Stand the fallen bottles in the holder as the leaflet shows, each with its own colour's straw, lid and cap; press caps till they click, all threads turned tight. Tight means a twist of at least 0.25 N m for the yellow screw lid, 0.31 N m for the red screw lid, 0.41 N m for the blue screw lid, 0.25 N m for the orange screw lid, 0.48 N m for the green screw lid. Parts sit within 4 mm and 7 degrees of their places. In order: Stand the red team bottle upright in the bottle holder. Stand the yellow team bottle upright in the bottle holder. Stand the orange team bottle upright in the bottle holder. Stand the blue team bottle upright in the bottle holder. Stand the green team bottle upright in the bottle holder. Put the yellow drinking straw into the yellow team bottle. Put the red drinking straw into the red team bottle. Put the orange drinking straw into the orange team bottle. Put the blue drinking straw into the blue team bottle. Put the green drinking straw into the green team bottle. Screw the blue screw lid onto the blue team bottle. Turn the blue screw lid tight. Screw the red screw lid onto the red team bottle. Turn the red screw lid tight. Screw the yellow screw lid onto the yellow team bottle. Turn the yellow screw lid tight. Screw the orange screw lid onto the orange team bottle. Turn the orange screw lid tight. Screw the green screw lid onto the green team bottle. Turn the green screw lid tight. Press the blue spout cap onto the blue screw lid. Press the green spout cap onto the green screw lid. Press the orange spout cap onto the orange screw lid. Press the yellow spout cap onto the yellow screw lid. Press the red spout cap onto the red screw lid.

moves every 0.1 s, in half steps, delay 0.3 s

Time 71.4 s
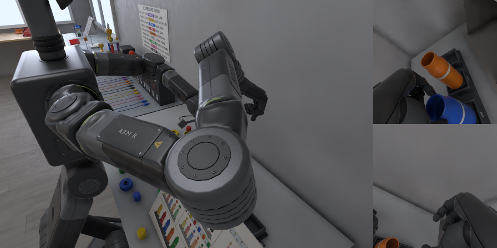C534 R542581376502600496595499530028t515517624i515576625m506544574r490541566l479539560e508549294 L530642400505600502434502575023t516480624i515428626m507455563r490457556l478458551e464576478

hold
Lt501488498i501513497
Lt501500500i500501500
L497500501500498500500t500501500i500499500
Lt500501500i500498500
Lt500501500i500498500
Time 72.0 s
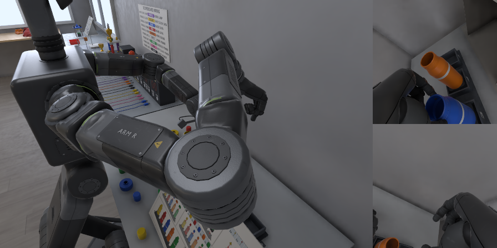C534 R542581376502600496595499530028t515517624i515576625m506544574r490541566l479539560e508549294 L529642399505600502434502575024t514481624i515428626m507455563r490457556l478458551e464576478

Lt500502500i500498500
Lt500504500i500496500m500501504r500501504l500502503
Lt500502500m500501506l500501503
L497488501t501500500i500498500m500500506r500502507l501502506
L497466501m500500506r500500504l501500503
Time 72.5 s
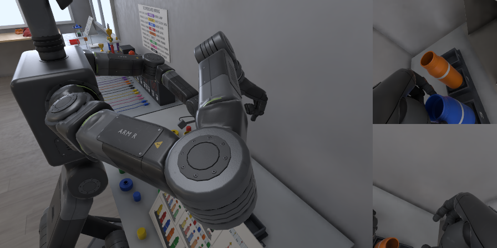C534 R542581376502600496595499530028t515517624i515576625m506544574r490541566l479539560e508549294 L529642400505600502433502574028t514483625i515425626m507455563r490457556l478458551e464577478

L497444501m500501505r500499503l500500503
L497432501t500499500i500501500r500500502l500500502
L497434501i500501499m500500502e505458503
L497440501
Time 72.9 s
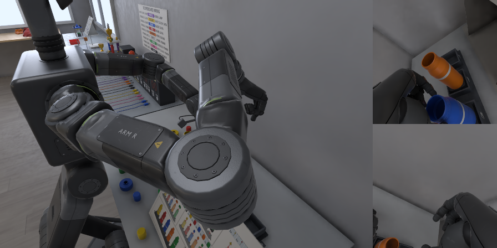C534 R542581376502600496595499530028t515517624i515576625m506544574r490541566l479539560e508549294 L529640399505600502433502574031t515485625i515422626m507456570r490459563l479460556e464575478

L499452502r500501501l500500501
L497474501
Lr500501501
Ll501501501
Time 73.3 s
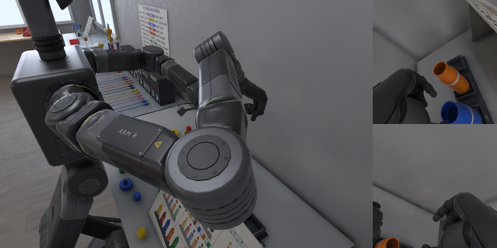C534 R542581376502600496595499530028t515517624i515576625m506544574r490541566l479539560e508549294 L529628400505600502433502574029t515484625i515423625m507456574r490459564l478460558e465568479

hold
hold
B496503500
B487510500
B475519500
